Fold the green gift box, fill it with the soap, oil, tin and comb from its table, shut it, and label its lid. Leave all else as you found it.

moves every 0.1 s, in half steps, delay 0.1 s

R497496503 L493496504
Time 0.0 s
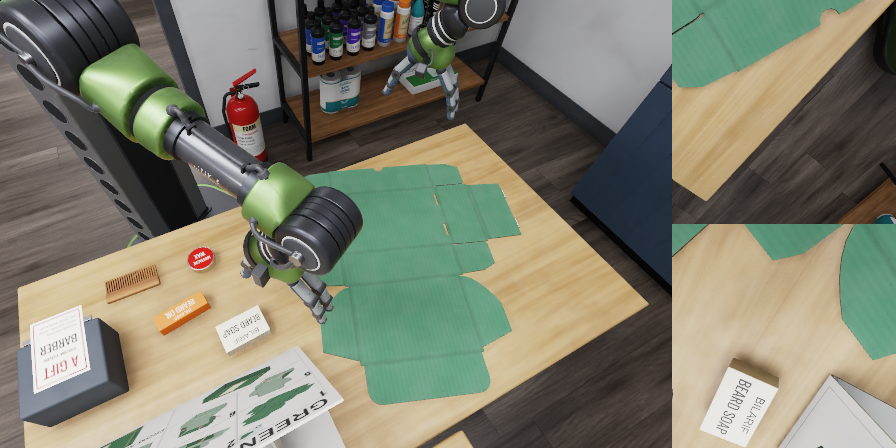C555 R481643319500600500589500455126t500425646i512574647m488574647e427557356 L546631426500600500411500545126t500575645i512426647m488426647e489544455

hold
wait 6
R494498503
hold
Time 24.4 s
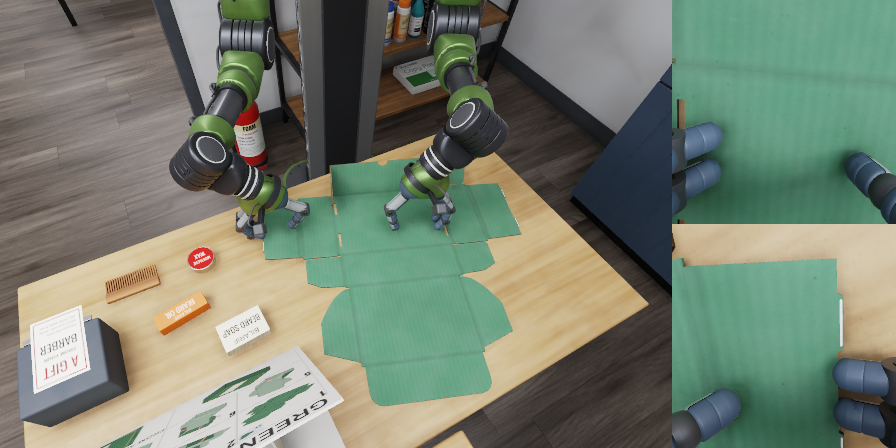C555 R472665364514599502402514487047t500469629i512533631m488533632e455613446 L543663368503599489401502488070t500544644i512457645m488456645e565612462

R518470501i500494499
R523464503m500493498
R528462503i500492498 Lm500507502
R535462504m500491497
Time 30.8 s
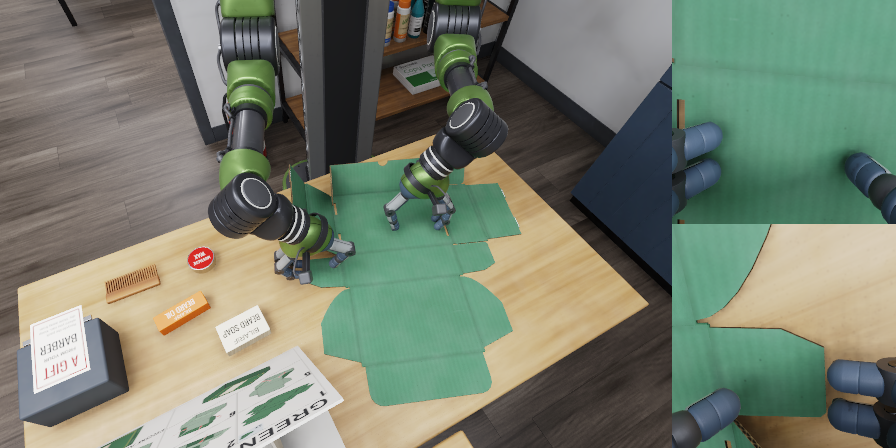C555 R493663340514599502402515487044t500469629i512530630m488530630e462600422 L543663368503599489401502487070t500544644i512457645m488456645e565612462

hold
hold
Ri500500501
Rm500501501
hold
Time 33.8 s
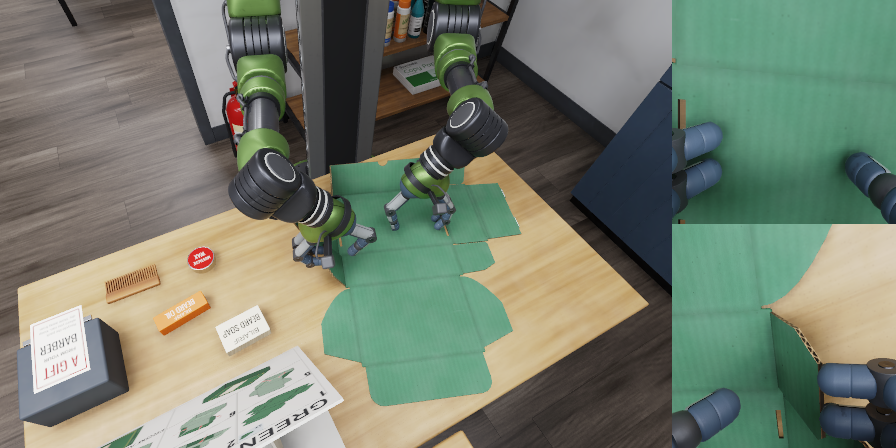C555 R502652341513599501402513487039t500469629i512525628m488525627e465601423 L543663368503599488401502487070t500544644i512457645m488457645e565612462

R465532496i500503504m500503505
R456550496i500503503m500503504
R459562496m500502502
R475562497
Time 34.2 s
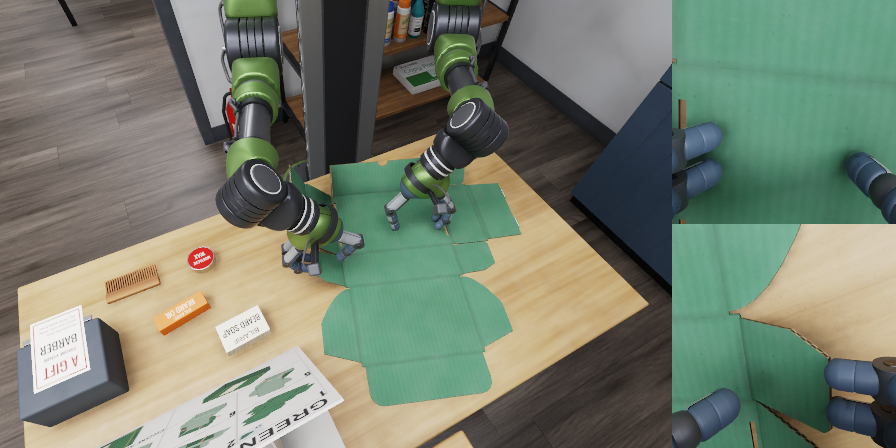C555 R496658340514599501402514487043t500469629i512529632m488529633e463601423 L543663368503599489401502487070t500545644i512457645m488457645e565612462

R490554499i500501499m500501498
R514534503
R533512504m500500498 Lt500498500
R547480507499500499500
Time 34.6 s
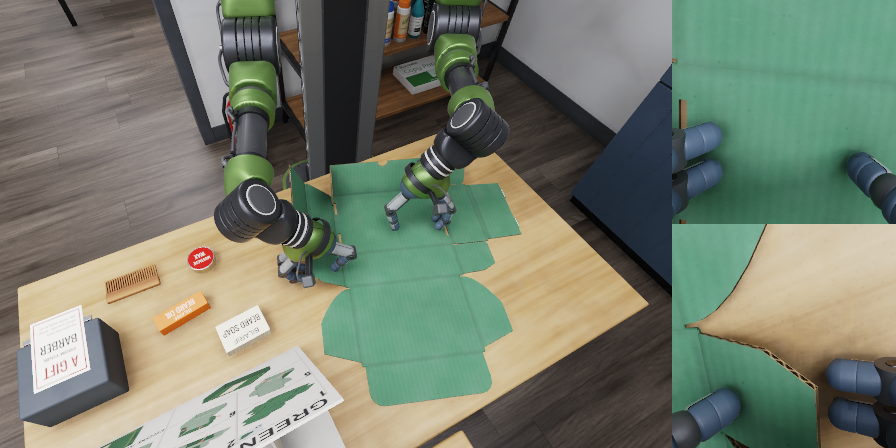C555 R495666340514599502402514487044t500469629i512530631m488530631e462600422 L543663368503599489401502487070t500545644i512457645m488457645e565612462

R552456510494500497500i500500499
R557444514492502491500 Lt500497501
R562446514489502486500 Lm500508502
R571458514487504479500
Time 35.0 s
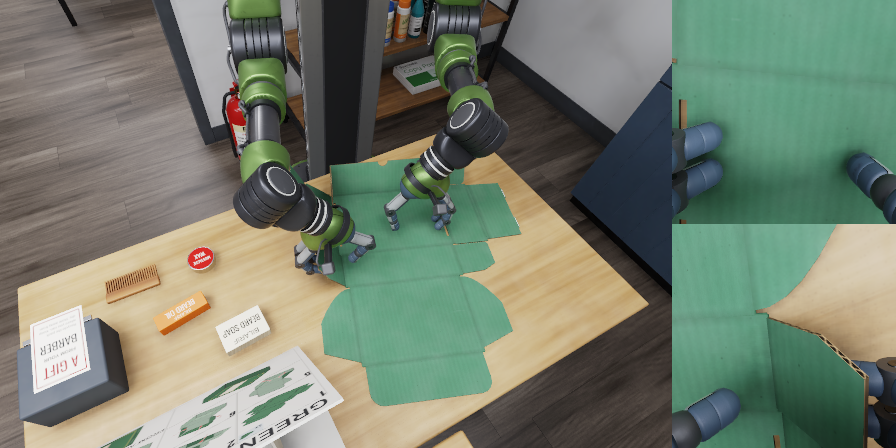C555 R504659342517599498402516487044t500469629i512530631m488530631e465602425 L543663368503599489401502487071t500545644i512457645m488457645e565612462

R576476514489504475500
R576498514493502473500
R573516512496502473500 Lt500497501
R565536509499502479500
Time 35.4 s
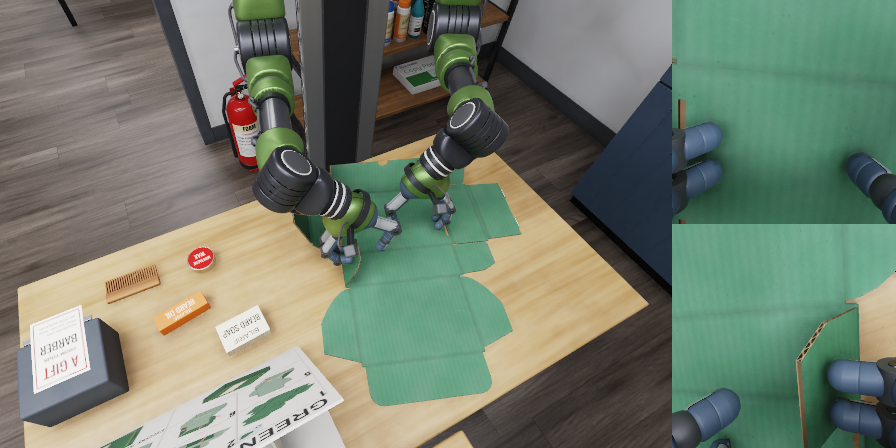C555 R517655344531595492405530487045t500469629i512530630m488531631e466606431 L543663368503599489401502487070t500545644i512457645m488457645e565612462

R554548506500502486500
R534540503
hold
hold
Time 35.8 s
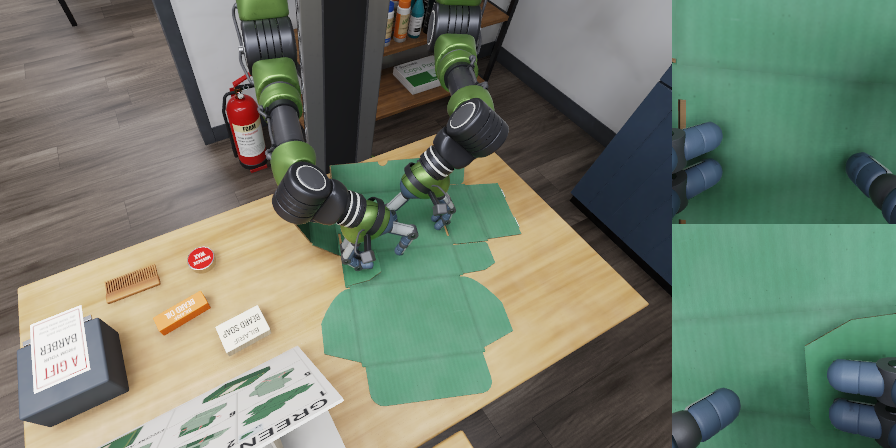C555 R526661345538592491408537488044t500469629i512530630m488530631e468606431 L543663368503599489401502487070t500545644i512457645m488457645e565612462

hold
R500502500
Lt500496501
hold
Lt500496502
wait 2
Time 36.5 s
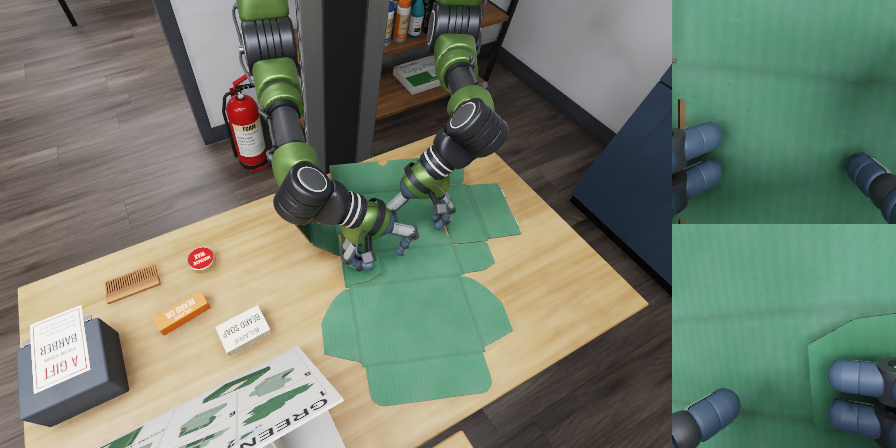C555 R526662345538592491408537488044t500469629i512530630m488530631e469606431 L543663368503599489401501488070t500544644i512457645m488457645e565612462

R493470504503498506500t500501500i500499500m500499500 L506504517501498501500t500491489i500509489m500511490
R486440514504498513500t500505498i500496499m500496499 L510466527501492501500t500488485i500512486m500513486
R480422537500498525500t500509496i500493498m500493498 L524424541497476506500i500511487
R479428566491500534500t500511496i500492498m500492498 L538388555491458508500t500497499i500502499m500499499
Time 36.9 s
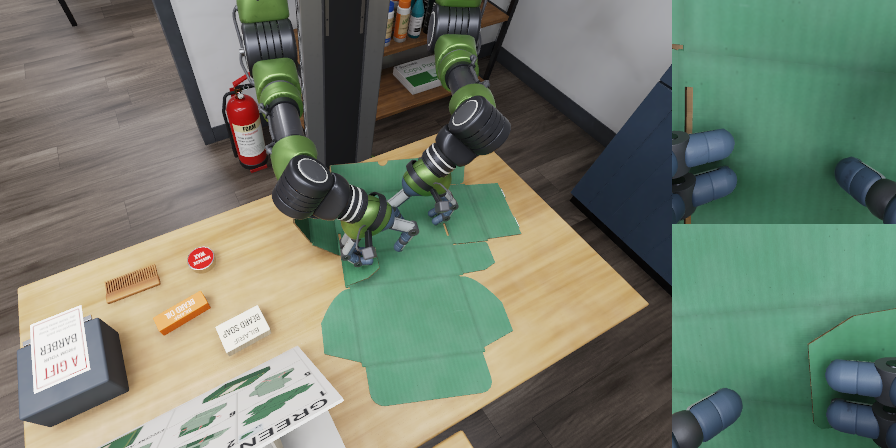C555 R524656346534594493406533488040t500471628i512528630m488528630e468606432 L544661370502599490401501485049t500534634i512467635m488469635e565613464

R483466599477502542500t500498502i500501501m500501501 L556400582489438508500t500488495i500508496m500507497
R488512616466504545500 L566426601487426510500t500499499i500500499m500499499
R493560600462504541500 L563460618490424510500t500490494i500507496m500507496
R494586568465502532500 L552486629493432510500t500503499i500499499m500500498
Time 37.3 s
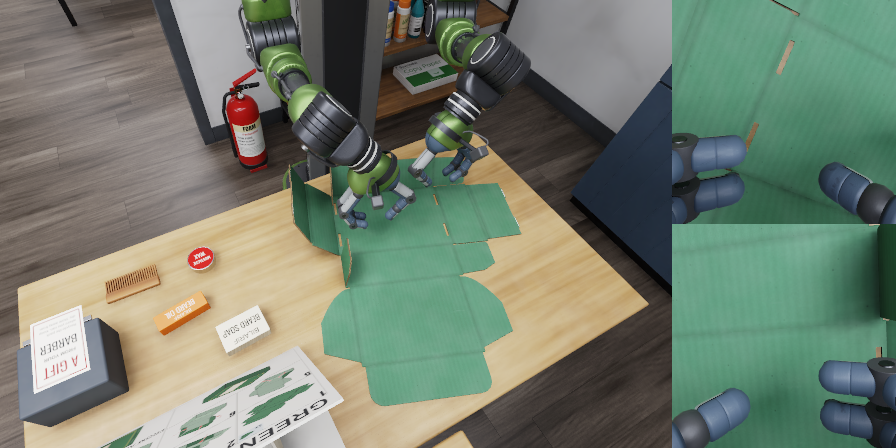C555 R521652362510597479401507487037t500473629i512527630m488526630e468613448 L554645384501599484413493451038t500527630i512472631m488472632e567617480

R496588533476500521500 L541510634497442508500t500504500i500498500m500498499
R496574513486500511500 L531528625499452507500
R497556503 L522554579499466504500t500503500
R499546501 L514576528m500499500
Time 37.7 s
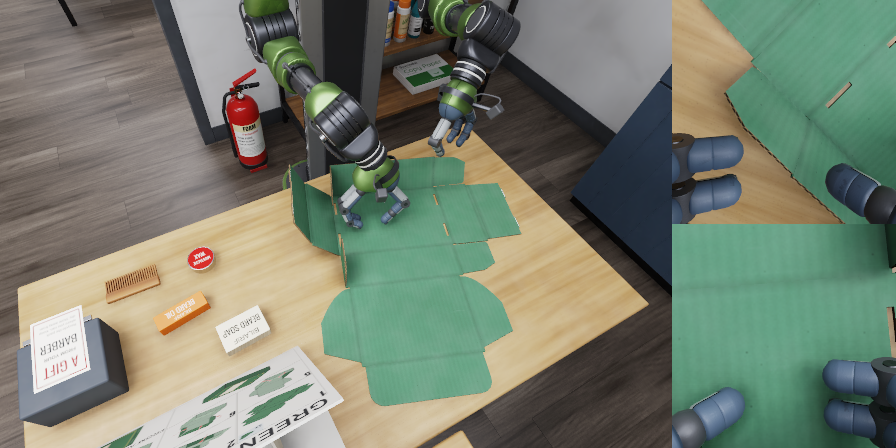C555 R520666368498594465401493487039t500472629i512528631m488528631e465616462 L561647406502598482435487425043t500531630i512471631m488471631e566617509

R497540503 L509586483
L507580456
Rt500497503 L507552436501502499500
Rt500496504m500498503 L507520428501506499500
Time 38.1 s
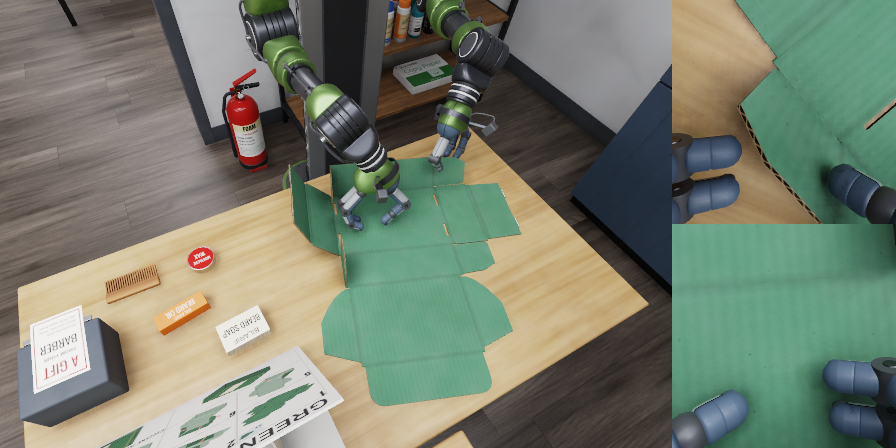C555 R521666368499593464401494487038t500474626i512528631m488530628e465616462 L563660404502598482439487422043t500531629i512470631m488470631e565615514

R494536503503500503500m500501503 L499490425501510501500
Rt500499502i500498499m500499502 L489472426500514506500
Rt500502502i500496499m500498502 L472464432499522510500
Rt500503501i500495499m500496502 L452464440499530516500
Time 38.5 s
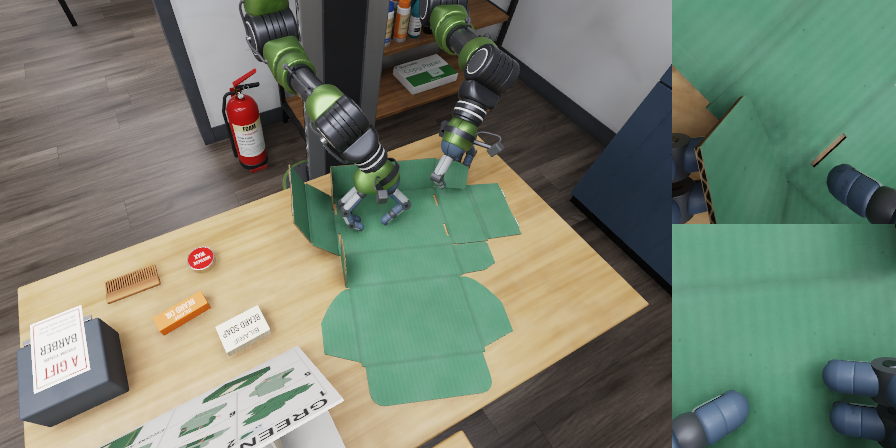C555 R521667368499593464401494487038t500474626i512527630m488530628e465616462 L562659392500598482434486426044t500531629i512469631m488470631e566617501

R493534504m500496502 L434472456499540521500
L421480469498550527500
Rt500501502i500501500 L421494480494560531500
Rm500496502 L425504487489568537500m500503499
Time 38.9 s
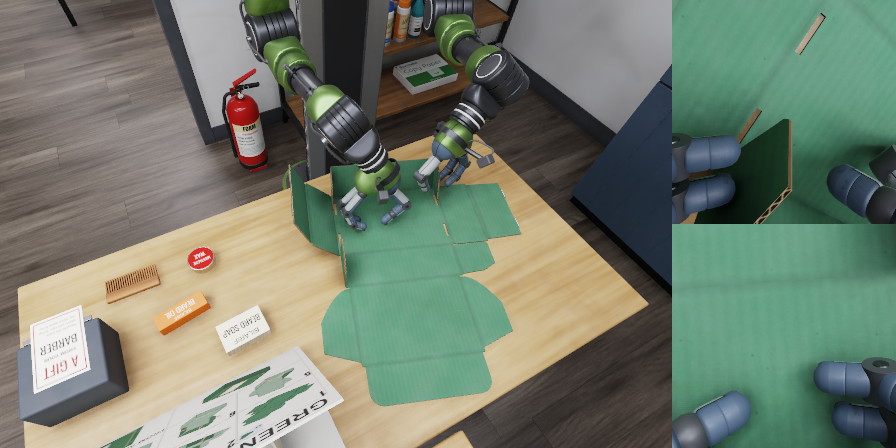C555 R521667368498593464401493487035t500475625i512523630m488531627e465616462 L551654384483597483420476444045t500531629i512470631m488468631e567618489

Rt500499503i500502500m500497503 L433508512481568535500m500503499
Ri500502500 L443506534476564532500m500503499
L457506539480544520500
Rt500501503i500500499m500497503 Lt500502501
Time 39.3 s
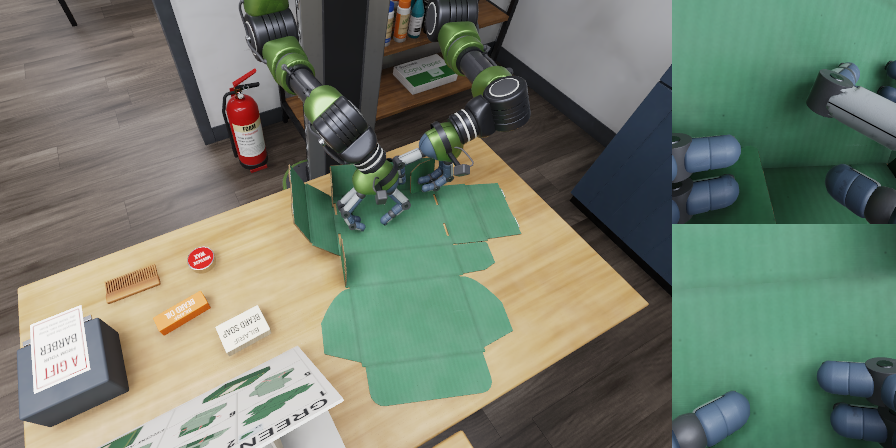C555 R521667368500593464401495486036t500475625i512525630m488530627e465616462 L539655387457589484413455482043t500530629i512470631m488470630e568617483

Ri500499500
Rt500502502 L499502499500502500500m500501500
hold
Rt500501502
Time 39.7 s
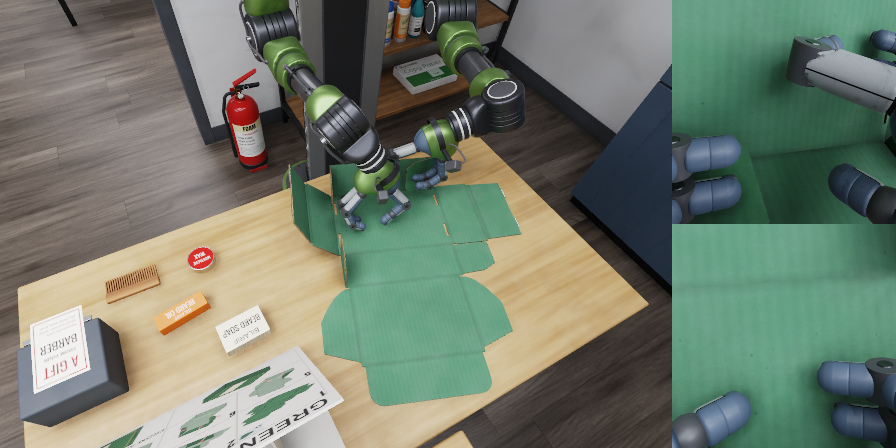C555 R521667368499593464401494487036t500475625i512525630m488531627e465616462 L538655389455588484413453489044t500531630i512470631m488471630e568617485

Rt500500503
Ri500501500 L501488490504490496500m500500501
Rt500499503m500497503 L509462475510474487500m500499501
L519436459514458480500
L533420448514450475500
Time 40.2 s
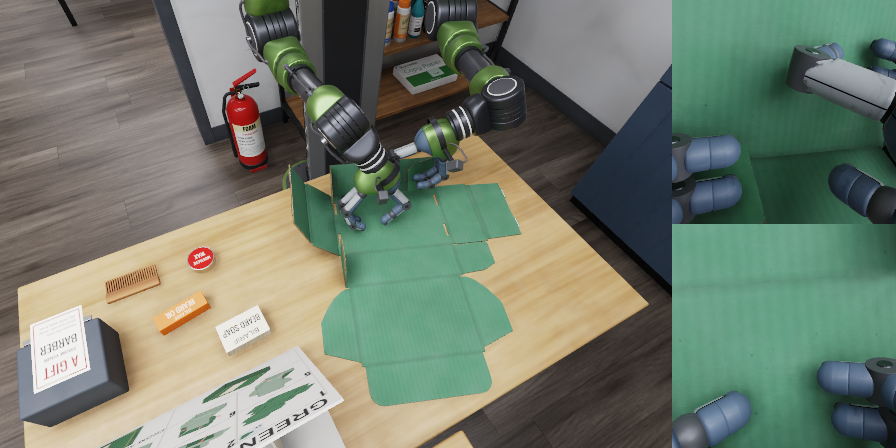C555 R521667368499593464401494487036t500475625i512525630m488531627e465616462 L538653387458589484412455483044t500532630i512470631m488471631e568617484

L558432451511460475500t500501500
Rt500501503i500499500m500497503 L592464468506486477500
L619494486500508480500
L634510496497522480500
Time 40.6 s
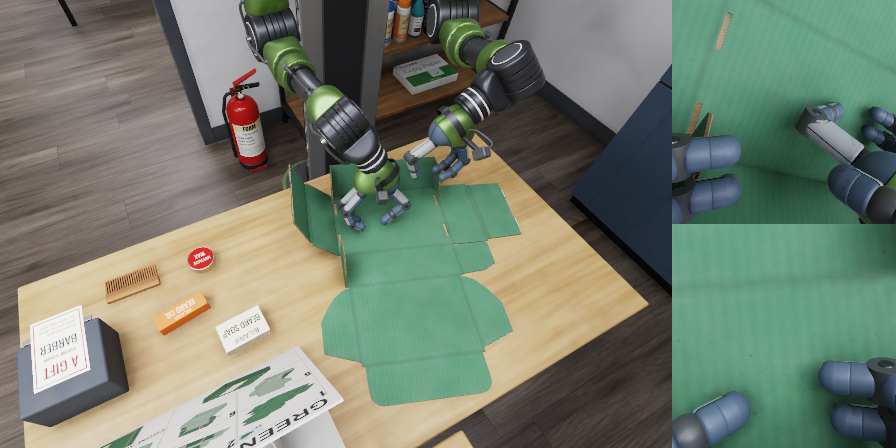C555 R521667368499594465401494487036t500475625i512525630m488530627e465616461 L548642380475595483413470461044t500531630i512470631m488471631e568617479

L639516500497528483500
Rt500500503 L639518500497530483500
Rt500499503i500501500 L632532502501528484500
Rm500497503 L622552500506526486500
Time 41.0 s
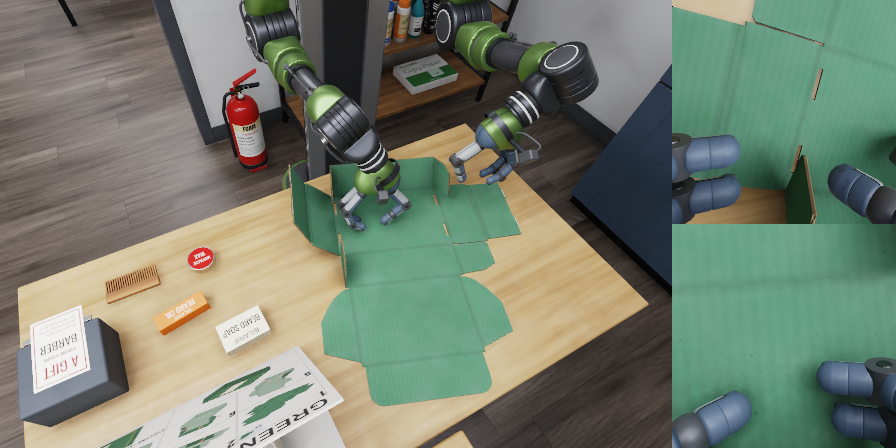C555 R521667368499593464401494487035t500475625i512525630m488531627e465616462 L572644380482597483406478475044t500531630i512470631m488471631e573615473

L596576500513520490500
Rm500498503 L559596500521514496500
L525596500521508499500
L506580500
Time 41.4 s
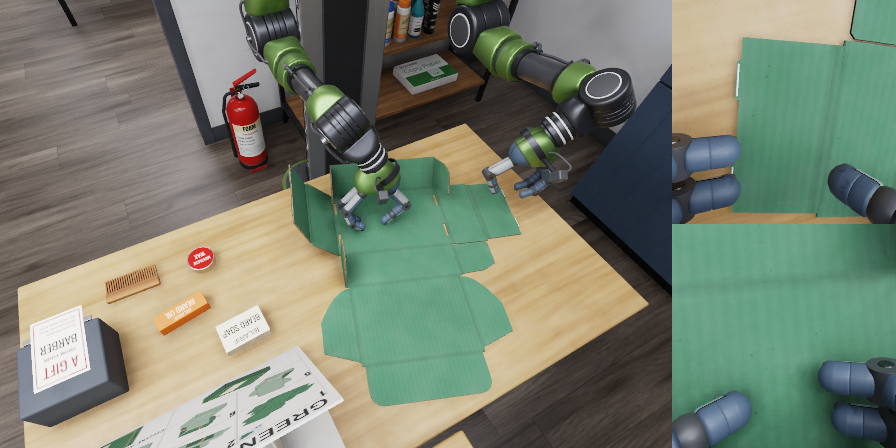C555 R521667368498593464401493487036t500475625i512525630m488531627e465616462 L590656380486599491402485486044t500531630i512470631m488471631e580612465

L499552499
Rm500497503 L497526500
hold
hold
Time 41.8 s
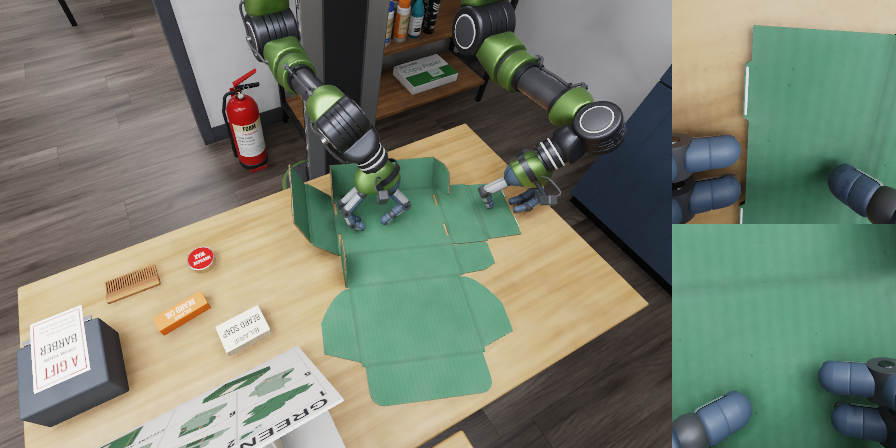C555 R521667368499593464401493487036t500475625i512525630m488531627e465616462 L591667381486599498402486487044t500531630i512470631m488471631e581611462

L499502499m500499500
hold
L497502497
L492502497m500499500
L489500497
L484500499m500499500
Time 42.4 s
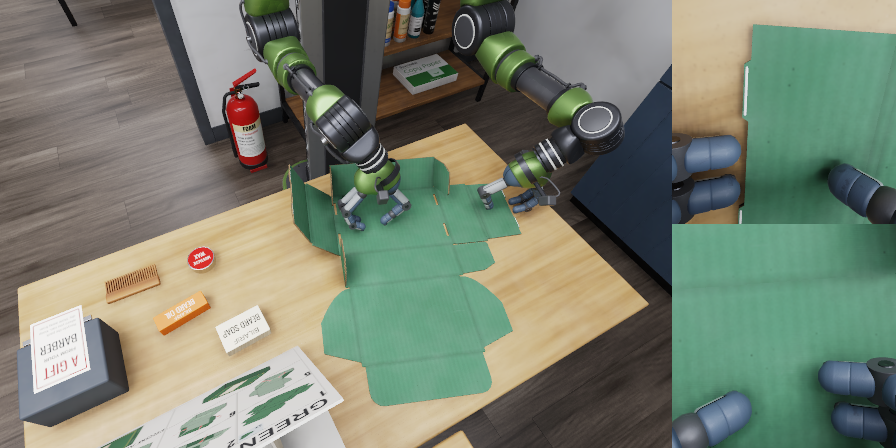C555 R521667368498593464401493487036t500475625i512525630m488531627e465616462 L591667381486599497402486487044t500531630i512470631m488470631e581612463

L484500499
L489502497
L492502497m500501500
L493496499m500503500
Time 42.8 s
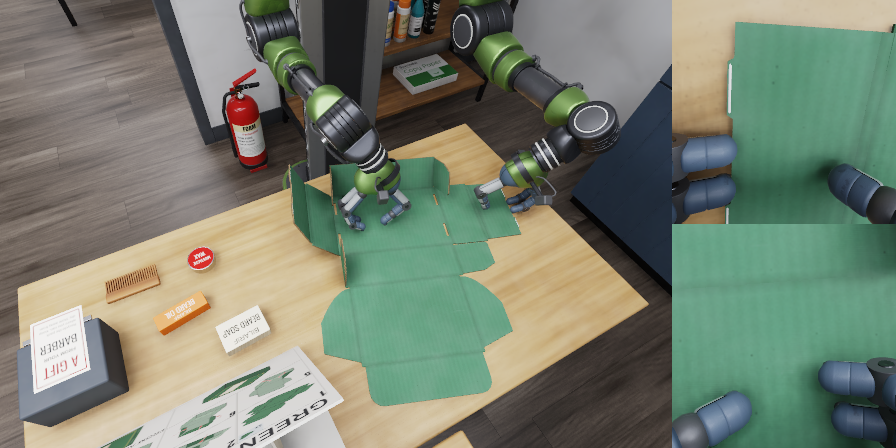C555 R521667368498593464401493487036t500475625i512525630m488531627e465616462 L589667381486599497402486487046t500531630i512468631m488468631e580612463

L492490497i500504500
L490484499i500504499m500504499
L489478497i500505499m500505499
L486474497i500506498m500506498
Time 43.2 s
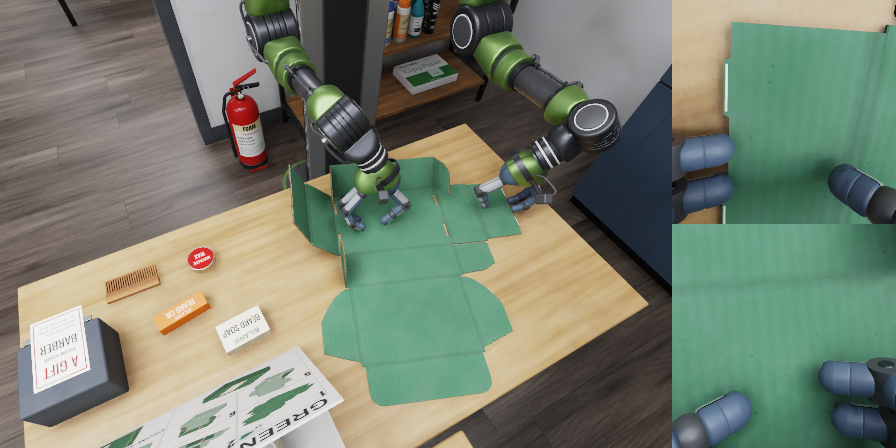C555 R521667368498593464401493487036t500475625i512525630m488531627e465616462 L589665381486599497402486487048t500531630i512467632m488466632e580612463

L483470497i500507498m500507498
L476466496i500508498m500508498
L470462496i500509497m500509498
L463462494
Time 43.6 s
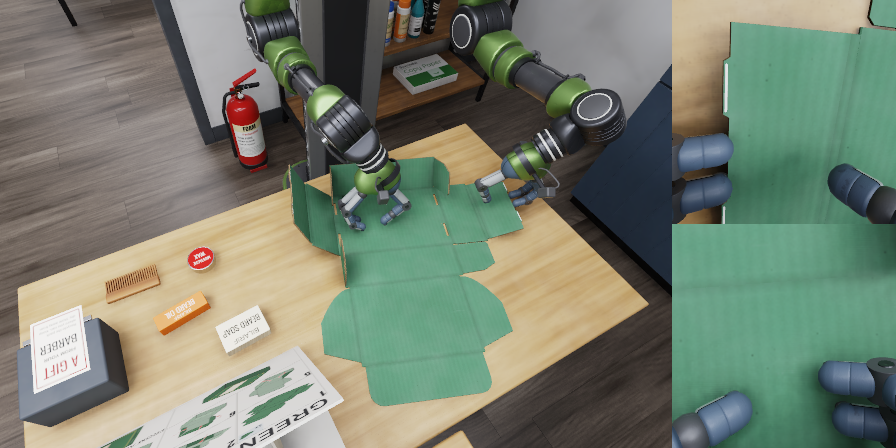C555 R521667368498593464401493487036t500476625i512525630m488531627e465616462 L587660380487599497402486487048t500531630i512466632m488466631e579612463

L460466494501500501500i500510497m500510498
L466478494i500510497m500510498
Li500510498m500510498
hold
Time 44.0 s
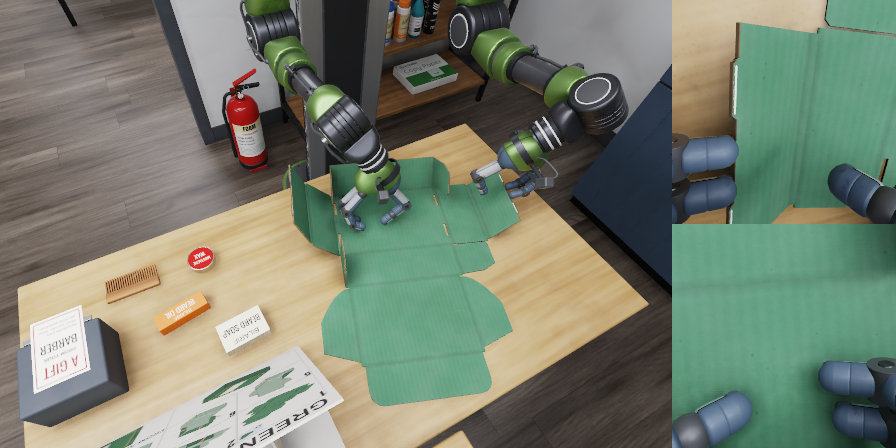C555 R521667368498593464401493487036t500476625i512525630m488531627e465616462 L583653380487599498402487487044t500531630i512470629m488470629e578612463

Li500505500m500505501
L493508499i500502501m500502502
Li500500502
Li500499502m500499503
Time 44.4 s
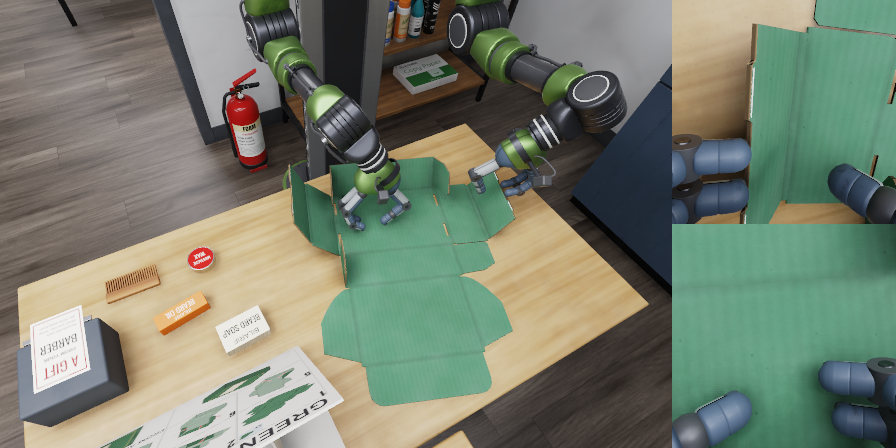C555 R521667368498593464401493487036t500475625i512525630m488531627e465616462 L582652380487599498402487487038t500531630i512476628m488476628e578612463

L506510500500500506500i500498503m500498503
L530514504499500513500i500497503m500497504
L545526506499500516500i500497502m500497503
L551544506i500498501
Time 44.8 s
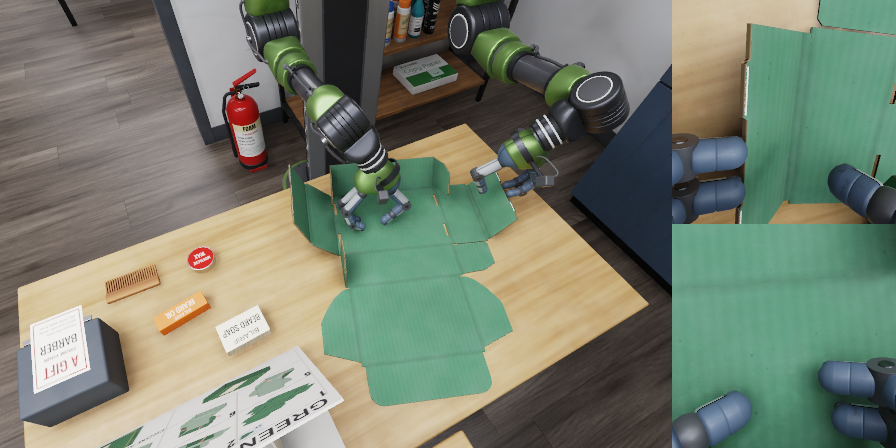C555 R521667368498593464401493487036t500475625i512525630m488531627e465616462 L584653380484599497402484487041t500531630i512473630m488473630e579612463

L542558503i500498500m500498500
L530566502m500499499
L506554500499500504500m500499499
L475530497499500510500
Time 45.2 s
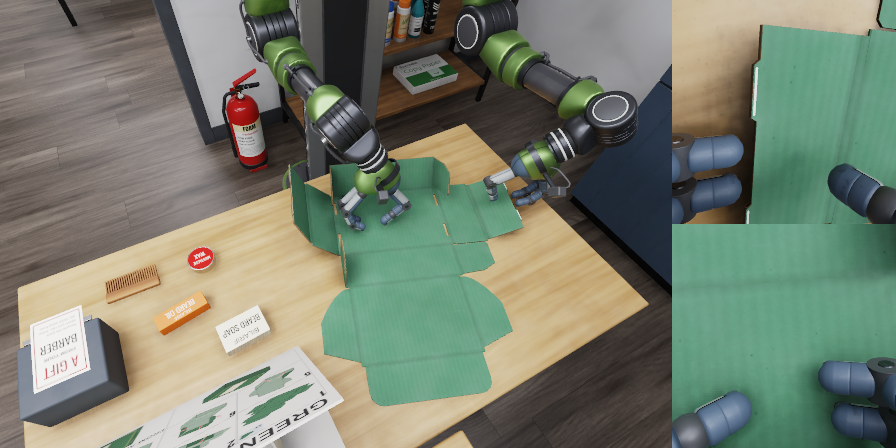C555 R521667368498593464401493487036t500475625i512525630m488531627e465616462 L591662381479598497403479487043t500531630i512471631m488471632e582611462

L451508493497500517500
L436498490497500520500
L438488488496500521500
L446478489494498517500
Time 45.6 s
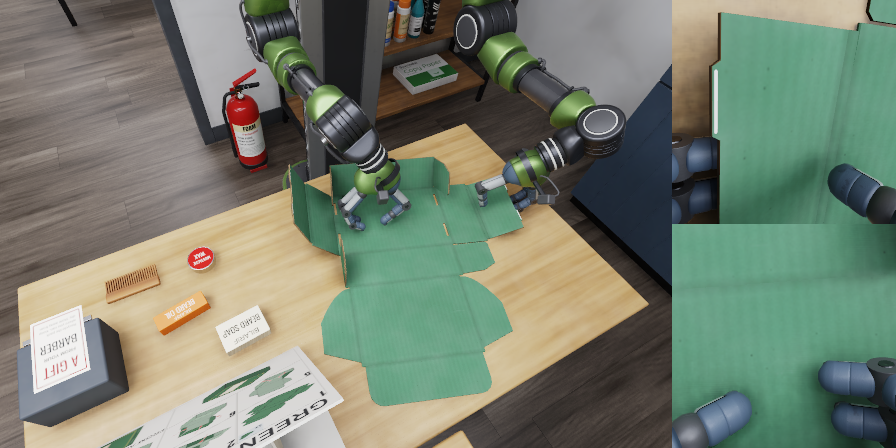C555 R521667368498593464401493487036t500475625i512525630m488531627e465616462 L585665380471596496405471487044t500531630i512470631m488470631e581611462

L455462486490496510500
L460444483484494501500
L460430480480494494500
L455424477477492489500i500500499
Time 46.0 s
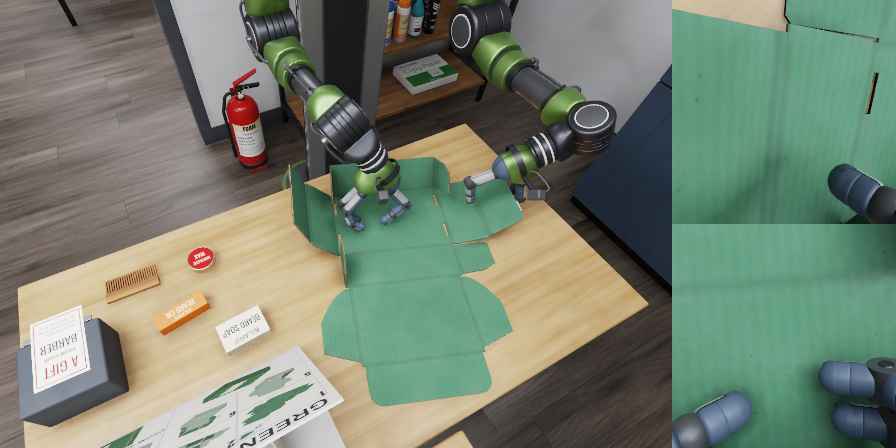C555 R521667368498593464401493487036t500475625i512525630m488531627e465616462 L576659378465593490408464487044t500531630i512470631m488470631e579612465

L445426476476492484500i500501499m500501499
L435434474477492480500
L425444476479492479500
L417456473480494477500
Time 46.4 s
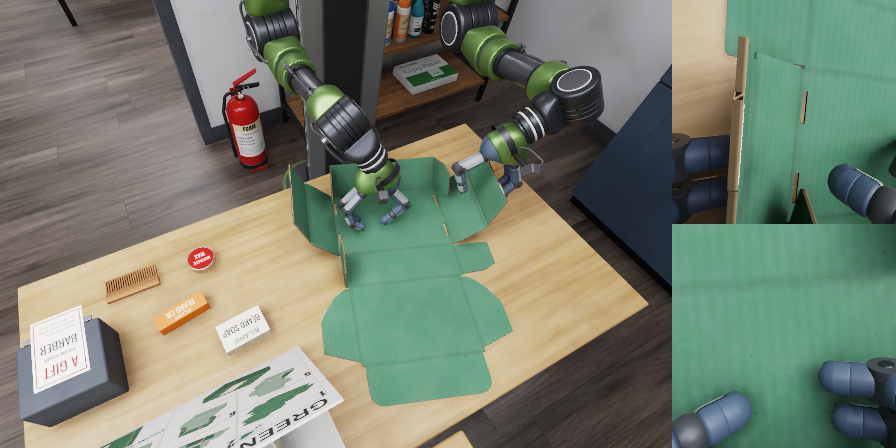C555 R521667368498593464401493487036t500475625i512525630m488531627e465616462 L568646374474593475405470488045t500531630i512469631m488469631e574615470

L414468473485496479500
L414480473487496479500
L429490480493498484500m500502499
L456496487
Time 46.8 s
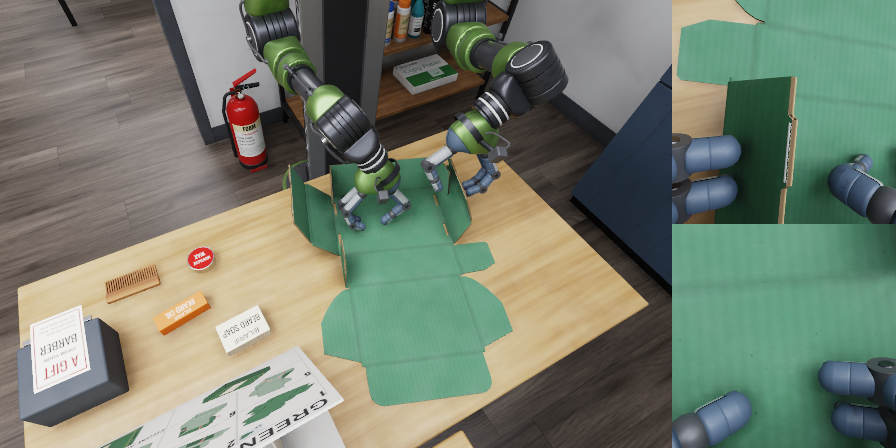C555 R521667368498593464401493487036t500475625i512525630m488531627e465616462 L554640369488593466402482487045t500531630i512470630m488469631e569615472

Lm500502500
Lm500502500
L499502499500500500500
Lm500502500
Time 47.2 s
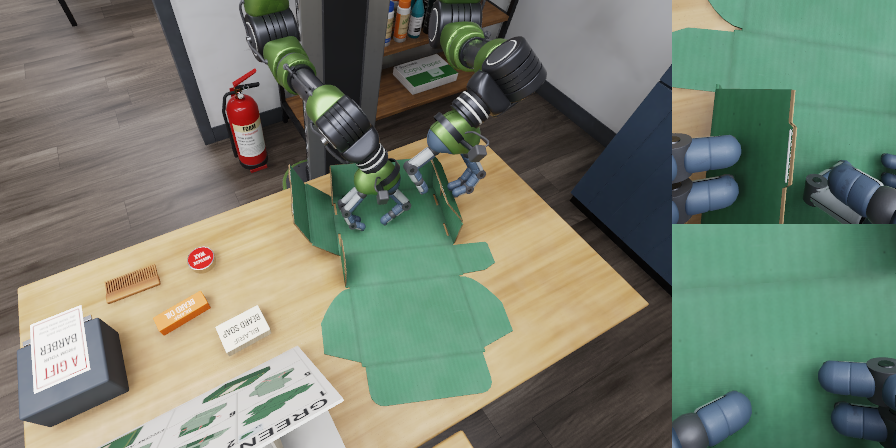C555 R521667368498593464401493487036t500475625i512525630m488531627e465616462 L549639368491593464402486487044t500531630i512470630m488470630e568615472

hold
hold
hold
L499504496
L500506494
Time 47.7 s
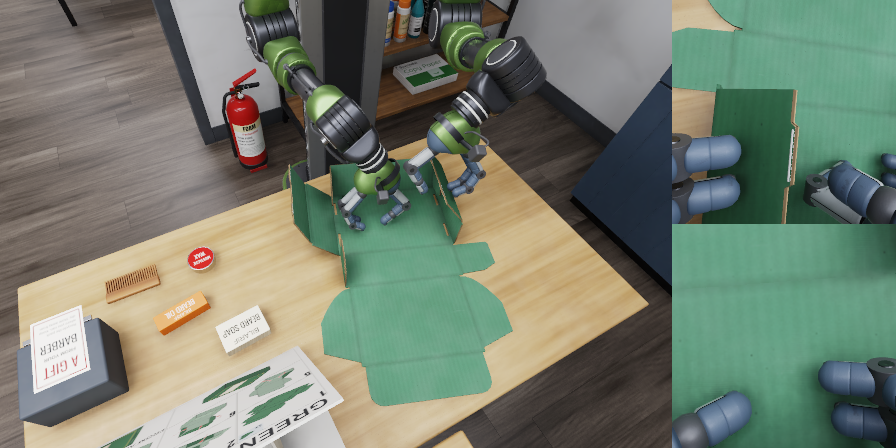C555 R521667368498593464401493487036t500475625i512525630m488531627e465616462 L549639368491593464402486487044t500531630i512470630m488470630e568615472

hold
Lm500501501
L499502496
Lm500500501
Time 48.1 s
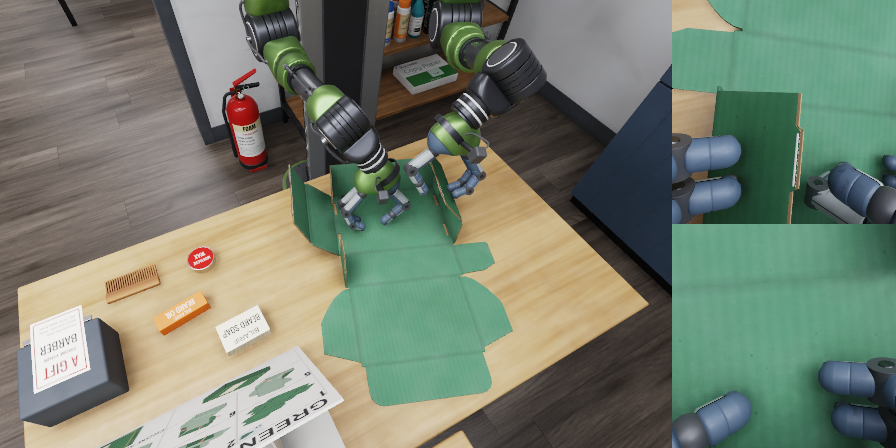C555 R521667368498593464401493487036t500475625i512525630m488531627e465616462 L549639367491593464402486487043t500531630i512470630m488471630e568615471

hold
hold
L514500483508502500500
L541498462523504503500
L570504439534504506500m500499500
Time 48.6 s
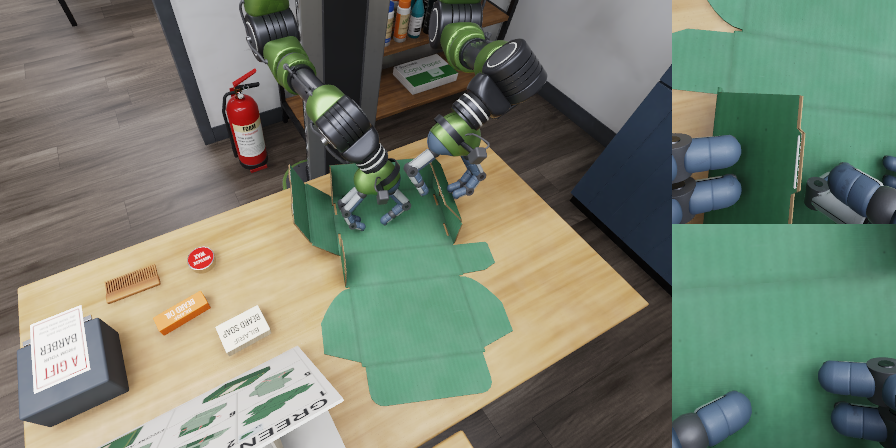C555 R521667368498593464401493487036t500475625i512525630m488531627e465616462 L549640367491593465402486487044t500531630i512470630m488471631e568615470

L592516425540504506500
L601540425540506506500
L601568431535506504500
L579594452525504503500
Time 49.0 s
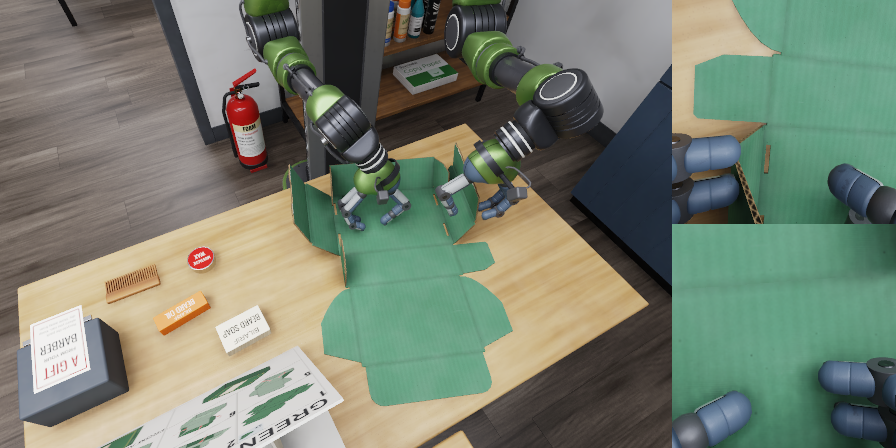C555 R521667368498593464401493487036t500475625i512525630m488531627e465616462 L563642356487598486402486487044t500531630i512470630m488470631e574606449

L550614479
L524610499
L507590504
L500558503
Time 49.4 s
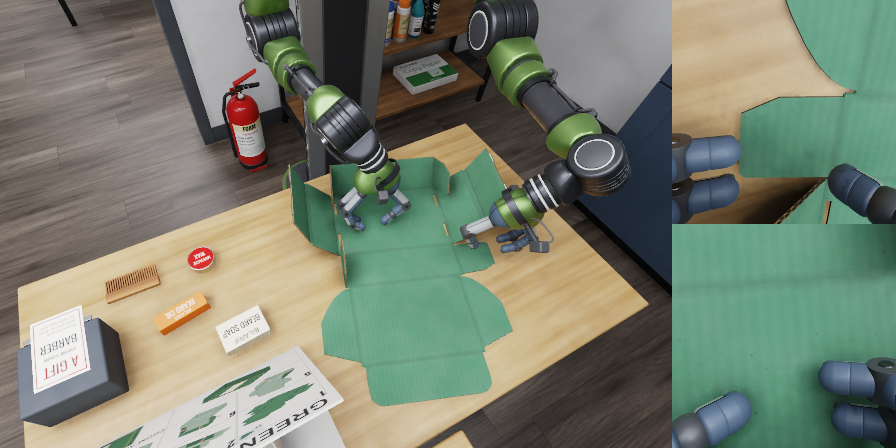C555 R521667368498593464401493487036t500475625i512525630m488531627e465616462 L574660350485599498402485487044t500531630i512470630m488470631e580598437

hold
hold
hold
L497502500
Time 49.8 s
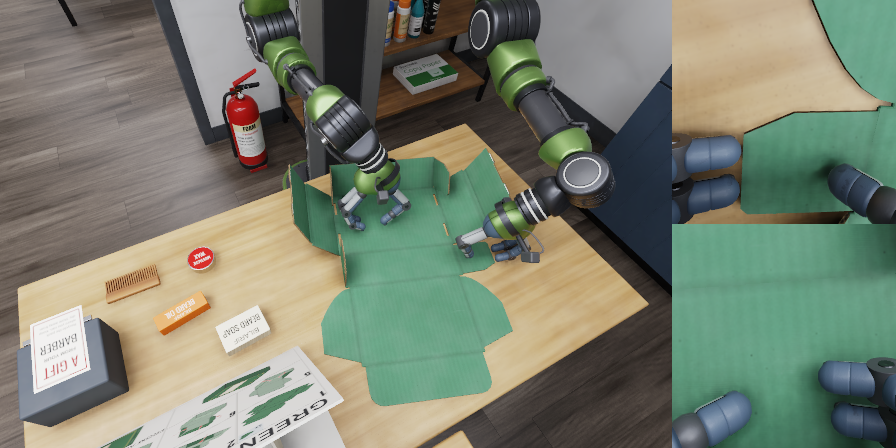C555 R521667368498593464401493487036t500475625i512525630m488531627e465616462 L575667351486599497402486487044t500531630i512470630m488470631e580597436

L493502499
L489502497
L484502496
L484502496
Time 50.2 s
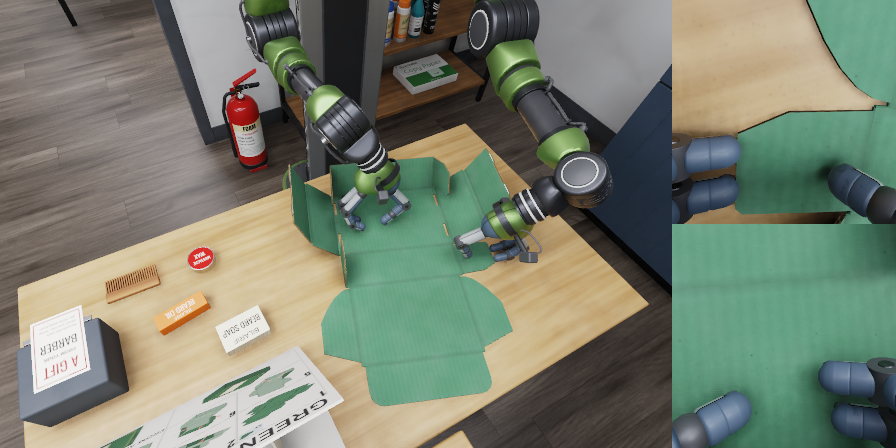C555 R521667368498593464401493487036t500475625i512525630m488531627e465616462 L574667351486599497402486487045t500531630i512470630m488469630e580597436

hold
L490502499m500503500
L490498499i500504500m500504500
L490492499m500505500
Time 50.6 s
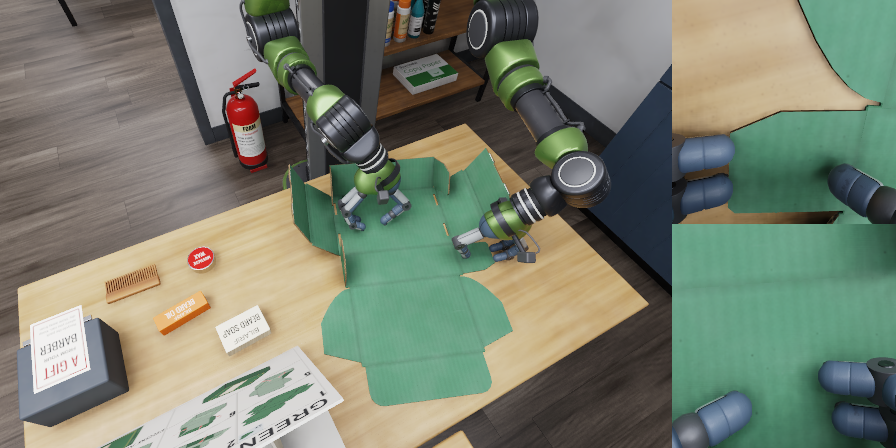C555 R521667368498593464401493487036t500476625i512525630m488531627e465616462 L573667350486599497402486487047t500531630i512467631m488466631e579597436

L489484497i500505499m500506499
L489478497i500507499m500507499
L484472499i500508498m500508498
L480470497m500509498
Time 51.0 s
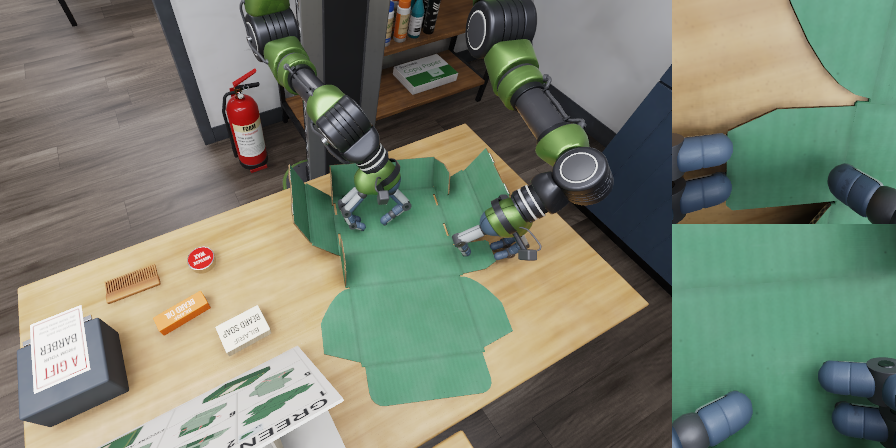C555 R521667368498593464401493487036t500476625i512525630m488531627e465616462 L572664350486599497402486487048t500531630i512466632m488466632e579598437

L475466497i500509497m500510497
L467464496i500510497m500511497
L460464494i500511497m500512497
Rt500498503 L458468494i500511497m500512497
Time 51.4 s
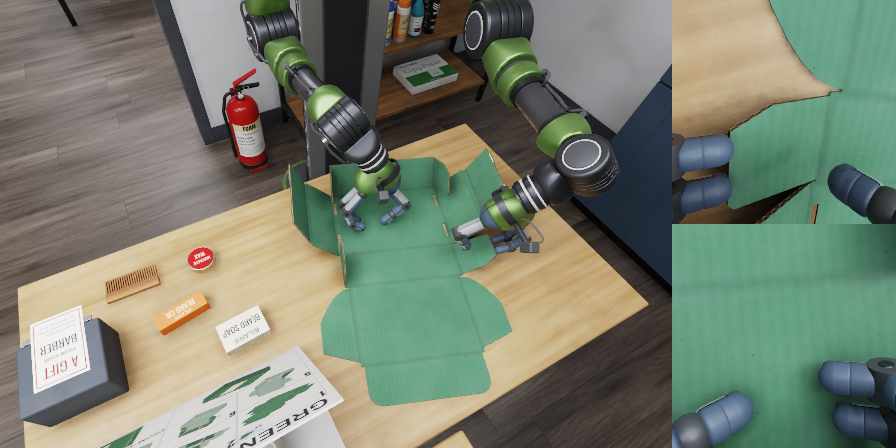C555 R521667368498593464401493487035t500476625i512525630m488531627e465616462 L570657350487599497402487487047t500531630i512467631m488466631e578599438

L465482496
Rt500497503 Li500509499m500510499
Ri500501500 L484508499
Rt500498503 Li500503502
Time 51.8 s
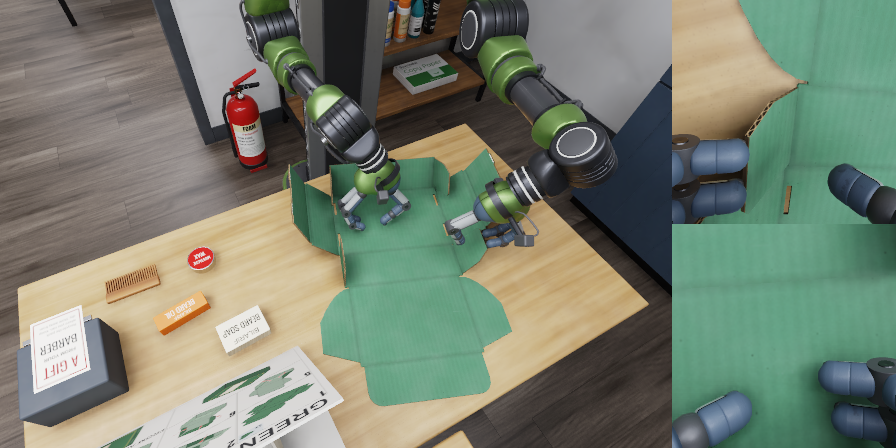C555 R521667368498593464401493487036t500475625i512525630m488531627e465616462 L566652349487599497402487487039t500531630i512476627m488475627e576599438

Rt500499503i500500501 Li500500503m500501503
Ri500499500 Li500498504m500499504
Rt500500503 Li500496505m500497505
L506518500i500494505m500496505
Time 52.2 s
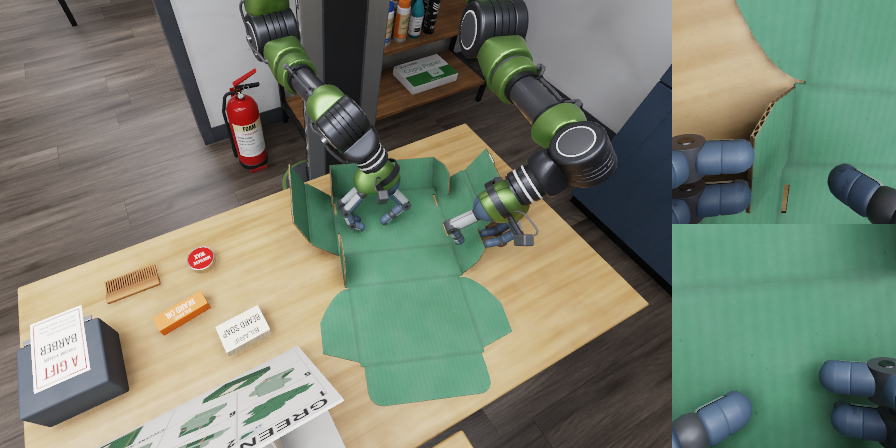C555 R521667368498593464401493487036t500475625i512526630m488531627e465616462 L566652349487599497402487487037t500531630i512477628m488476627e576599438

Rt500499503 L528526503501502501500i500494505m500496505
L542542506i500495504m500497504
L545556506i500497502m500498502
L534562503i500498500
